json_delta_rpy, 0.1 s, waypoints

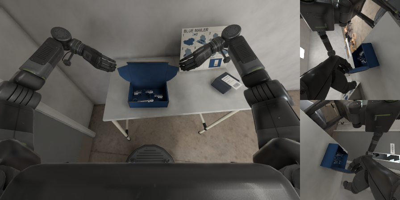R 559 -196 216, 40 64 -66, -86 51 -2, 36, tips 15 22 124, 21 72 125, 4 72 125, -13 73 121, -27 75 109. L 550 220 215, 44 -61 -66, 82 57 2, 36, tips 15 -22 125, 21 -72 126, 4 -72 125, -12 -73 121, -28 -75 109. Base. Head 0 55. Camera 85 0 589, 54 0 -84, 0 -100 0

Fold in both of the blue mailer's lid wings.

{"right": {"position": {"x": -1.7, "y": 39.6, "z": -24.4}, "rotation": {"roll": 0.0, "pitch": -0.1, "yaw": 0.0}, "thumb": {"thumb_x": 0.1, "thumb_y": -0.3, "thumb_z": 0.0}, "index": {"index_x": 0.1, "index_y": 0.8, "index_z": 0.0}, "middle": {"middle_x": 0.0, "middle_y": 0.2, "middle_z": 0.1}, "ring": {"ring_x": 0.0, "ring_y": -0.1, "ring_z": 0.0}, "little": {"little_x": 0.1, "little_y": -0.1, "little_z": 0.0}}, "left": {"position": {"x": 1.0, "y": -39.6, "z": -23.4}, "rotation": {"roll": 0.0, "pitch": 0.1, "yaw": -0.2}, "thumb": {"thumb_x": 0.1, "thumb_y": 0.1, "thumb_z": 0.0}, "index": {"index_x": 0.0, "index_y": -0.2, "index_z": 0.0}, "little": {"little_x": -0.1, "little_y": -0.1, "little_z": 0.0}}, "base": {"forward": 0.1, "left": 0.1, "turn_left": 0.0}, "head": {"pan": -0.1, "tilt": -0.2}}
